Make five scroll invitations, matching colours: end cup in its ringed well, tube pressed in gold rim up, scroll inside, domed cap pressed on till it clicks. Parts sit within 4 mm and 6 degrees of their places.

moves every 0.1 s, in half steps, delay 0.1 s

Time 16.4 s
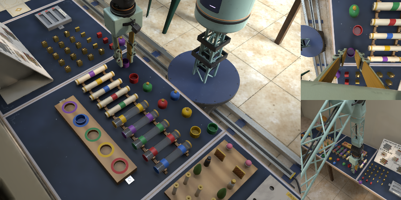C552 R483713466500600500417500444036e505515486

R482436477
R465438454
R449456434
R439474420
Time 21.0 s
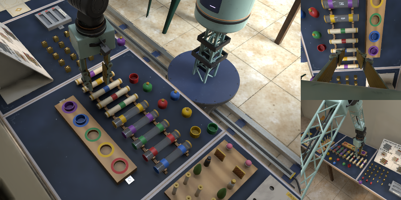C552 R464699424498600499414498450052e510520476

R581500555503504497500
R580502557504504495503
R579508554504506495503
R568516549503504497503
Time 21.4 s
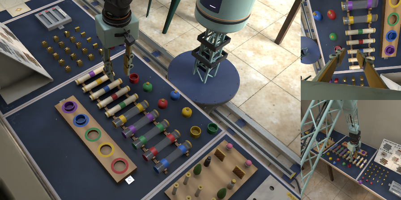C552 R481700436498600499412498453053e517511478

R558524541503504497500
R541530529
R523532514
R509524505501500496500
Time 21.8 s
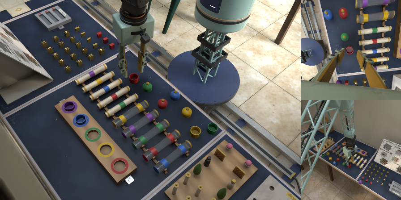C552 R493705444499600500411499455055e520510477

hold
hold
hold
R500500500
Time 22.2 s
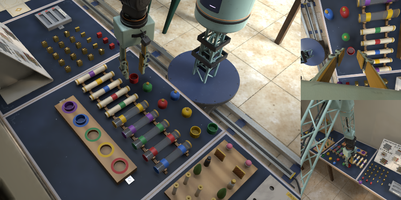C552 R493707444500600500411500455055e519512476

R500508500
R500520500
R500528500
R502524501
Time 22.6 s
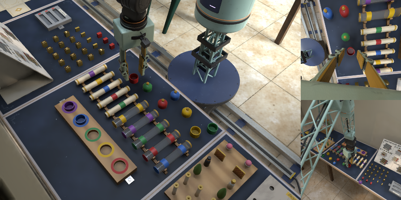C552 R493710444500600500410500455055e518514475

R502516501
hold
hold
hold
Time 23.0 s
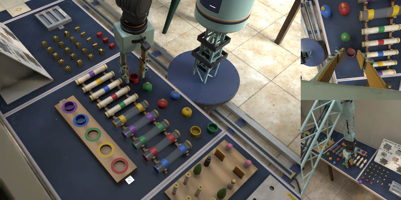C552 R493713445500600500410500455055e517517473

R498500499500500500471
hold
R500502500
hold
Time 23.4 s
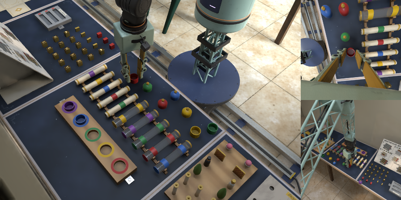C552 R493713445500600500410500455036e517517473

hold
hold
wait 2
R500480500
R499456496
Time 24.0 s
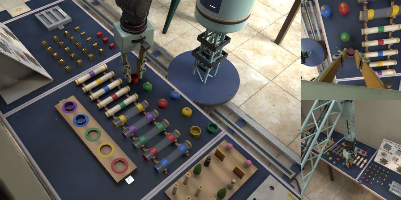C552 R493713445500600500411500455035e517517473

R498438474
R497438448
R493452422
R492472404
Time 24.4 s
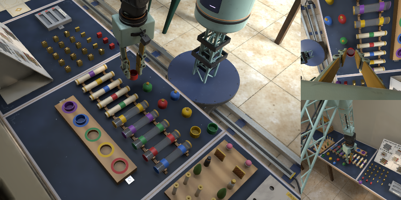C552 R493700437500600500410500456035e522509476

R489492395
R491498396
R492500394
R492502394
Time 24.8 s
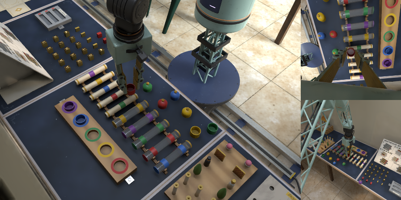C552 R491697414501600502410502456035e527514468

R490502393
R489502395
R489502395
R491504396
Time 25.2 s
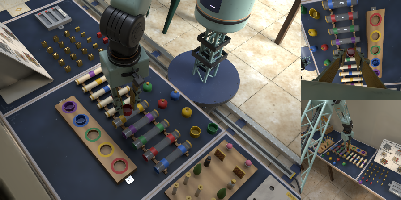C552 R489697391501600502410502456035e529524458

R491504396
R492504394
R489506395
R490510399
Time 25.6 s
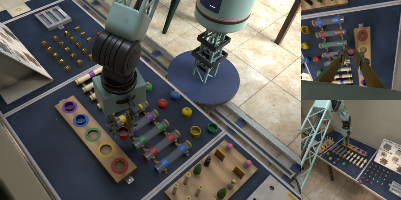C552 R487697368501600503410502455035e531538449

R492520411
R493528428
R495534454
R498532476
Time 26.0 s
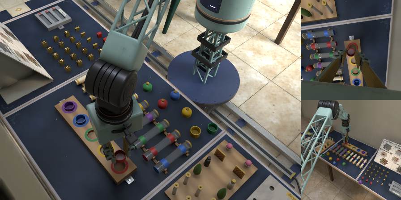C552 R486701350501600503410502455035e531556440

R501520492
R501506498
hold
hold
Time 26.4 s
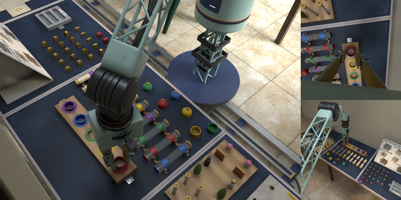C552 R486705348500600500411500455035e531560438

R499508502
R500512500
R500518500
R500518500
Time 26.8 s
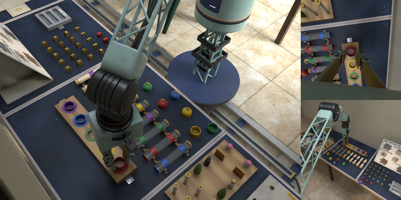C552 R486707348500600500410501455035e531561438

R500516500
R500514500
hold
hold
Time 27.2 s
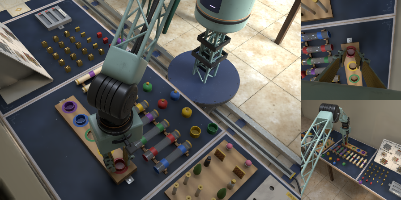C552 R486710348500600500411500455035e531563437

hold
hold
R500502500500500500517
hold
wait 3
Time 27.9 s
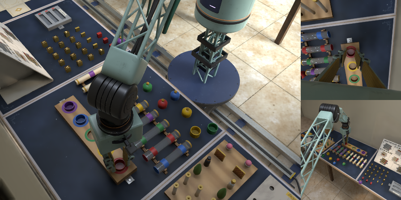C552 R486710348500600500411500455035e531563437

hold
hold
hold
R502496501
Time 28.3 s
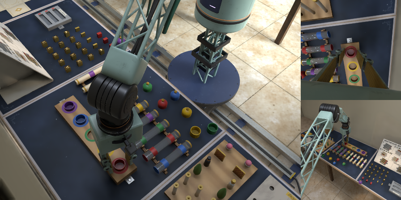C552 R486710348500600500411500455052e531563437

R502478501
R508460503
R530454517500502500500
R559460531500504500500
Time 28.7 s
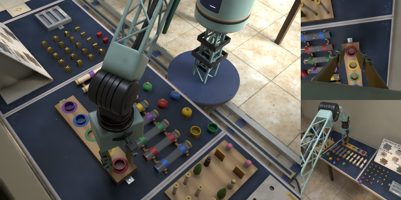C552 R486706348500600500411500455052e531559438

R579472542502504501500
R586484546502506501500
R589496547503506499500
R591498550503504497500
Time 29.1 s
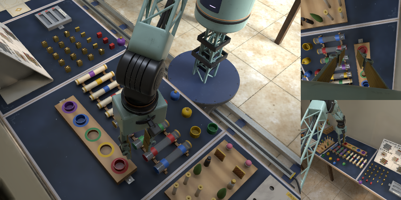C552 R502700357499600499409498459052e541541442

R589500547505504498500
R589498547505506498500
R591498548503506497500
R589500549503504497500
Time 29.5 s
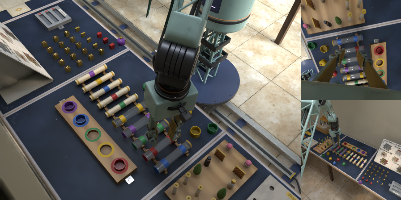C552 R522699367499600499407498462052e551529444

R588506547503504497500
R583512543503504497500
R574520538505504498500
R559526531505504498500
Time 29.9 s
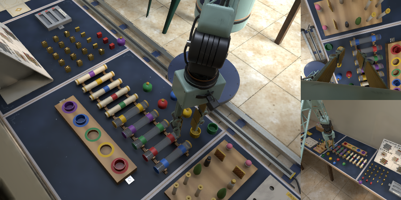C552 R541700378499600498406498466052e562521446

R536530519
R516528510
R505520504501500496500
hold
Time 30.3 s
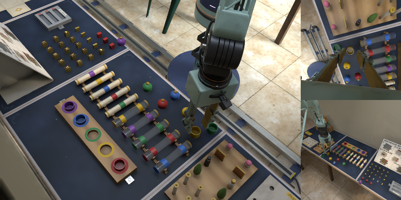C552 R550706383499600500405499468052e567522444

R500498500
hold
hold
hold
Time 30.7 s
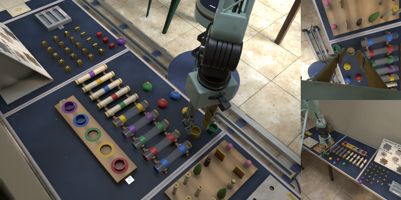C552 R550707383500600500405500468052e566523444

R500514500
R502526501
R502528501
R500520500
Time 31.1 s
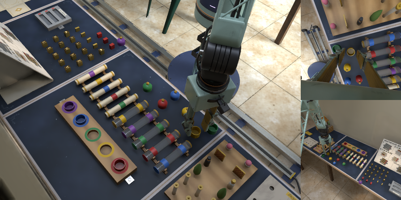C552 R551711383500600501405500468052e566525442

R500512500
R500506500
hold
R500500500500500500473
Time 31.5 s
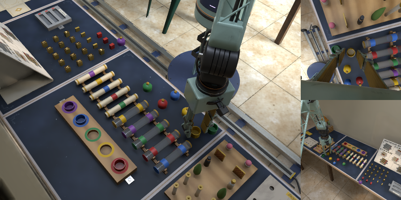C552 R551713383500600500405500468052e566527441

hold
hold
hold
hold
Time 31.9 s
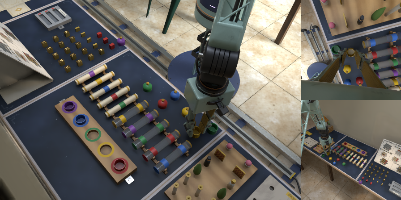C552 R551713383500600500405500468035e566527441

hold
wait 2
R500480500
R496458499
R479438495
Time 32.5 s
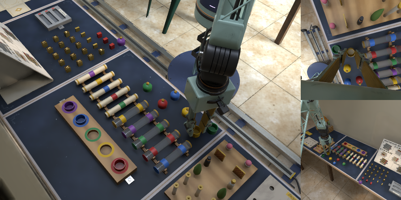C552 R550710383500600500405500468035e566526442

R455438489
R430452482
R411470476
R403488473
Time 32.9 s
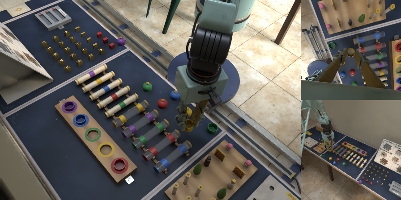C552 R539698380500600500405501467035e562519447

R401496475
R401502475
R401502475
R401500475
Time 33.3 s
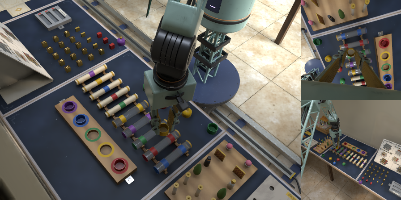C552 R518697374502600502405502467035e549526448

R401502475
R403502473
R403504473
R403506475
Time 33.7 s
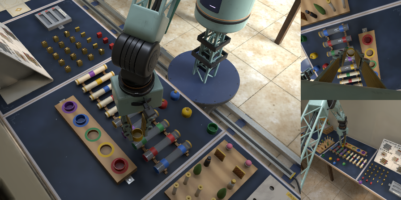C552 R496697368502600502405502467035e537535447

R408512477
R420522479
R436528482
R460532488
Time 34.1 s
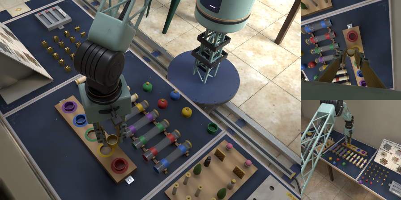C552 R477700363502600502405502467035e526548446

R481530494
R495518496
hold
R502500501
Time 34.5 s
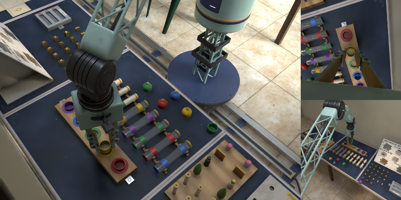C552 R473705362500600501405501468035e523554445

hold
hold
R500506500
R500512500
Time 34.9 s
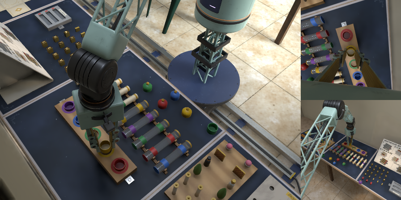C552 R473705362500600500405500468035e523554445

R500516500
R500516500
R500516500
R500514500
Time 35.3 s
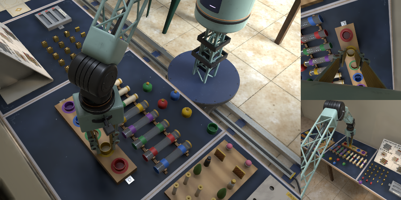C552 R473709362500600501405500468035e522556445

hold
R500502500
hold
hold
R500500500500500500517
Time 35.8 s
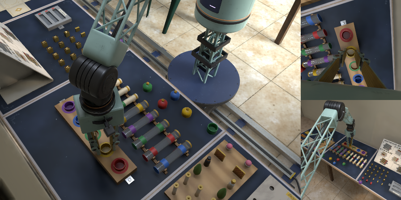C552 R473710362500600500405500468035e522557444

hold
hold
hold
hold
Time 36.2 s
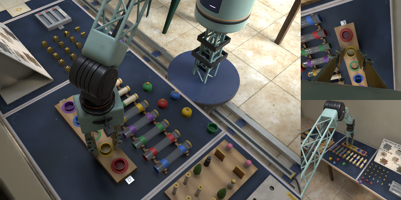C552 R473710362500600500405500468052e522557444

hold
R500488500
R502468501
R520454505
R551456513
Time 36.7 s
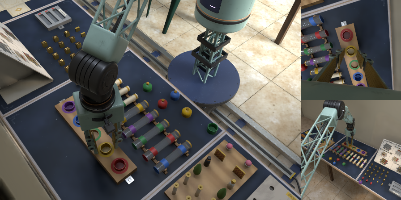C552 R474706362500600500405500468052e523555445

R578468520500500500500
R593480523
R597490527
R597498525
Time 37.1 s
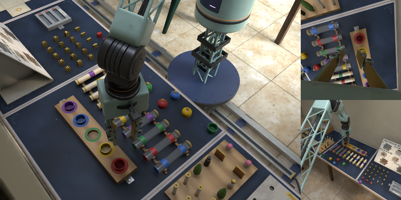C552 R491700367499600499405499468052e532540447

R599498525
R599500525
R597500525
R598500527
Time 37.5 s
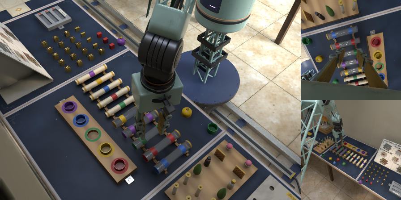C552 R513699373499600499405498468052e544529447

R598498527
R598500527
R597500525
R597502525
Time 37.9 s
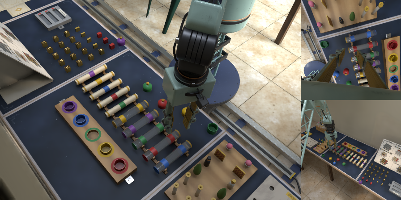C552 R535699379499600499405498468052e557521447

R597502525
R595506524
R587514523
R574524519
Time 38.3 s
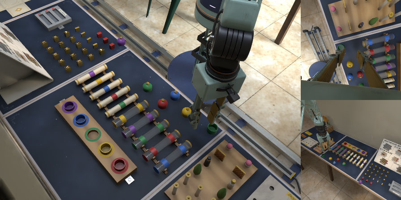C552 R556700385499600499405499468052e570516447

R551530513
R527532507
R512526502
R504512501
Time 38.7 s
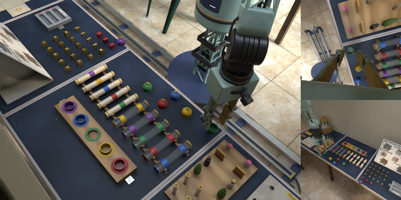C552 R566707387499600500405499468052e577518444

hold
hold
hold
R502512501
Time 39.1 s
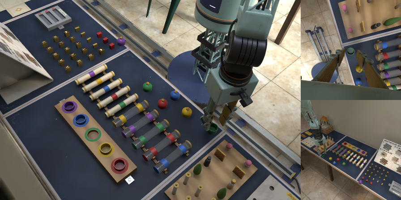C552 R566707387500600500405500467052e577520443

R502524501
R500528500
R500522500
R500512500
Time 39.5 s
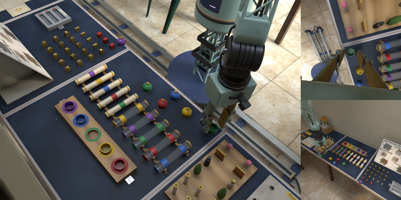C552 R566712387500600500405500468052e576523441

hold
hold
R500500500500500500473
hold
